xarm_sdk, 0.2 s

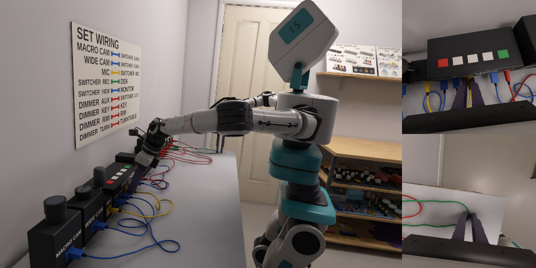R 446 -377 12, 0 0 -100, -98 -19 0, 16. L 594 379 48, 37 8 -93, 20 -98 0, 11. Base. Camera 146 1069 468, 28 -93 -23, -95 -31 9
right.set_servo_cartesian([445.7, -376.9, 12.0, -179.9, -0.1, -78.9])
right.set_gripper_position(104)
left.set_servo_cartesian([594.5, 379.0, 47.8, -179.8, -22.0, 11.6])
left.set_gripper_position(75)
base.move(0.0, 0.0, 0.0)

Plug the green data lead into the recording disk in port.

right.set_servo_cartesian([445.7, -376.9, 10.0, -179.8, -0.2, -78.9])
right.set_gripper_position(0)
left.set_gripper_position(174)
base.move(0.3, 0.1, 0.0)
